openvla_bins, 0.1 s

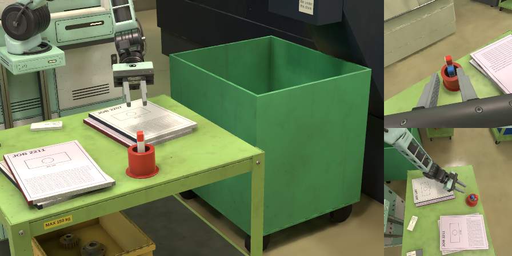R -149 -73 1723, 15 79 -60, -99 8 -13, 32. Camera 1645, -2 -92 -39

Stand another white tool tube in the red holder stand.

128 126 128 128 128 128 74
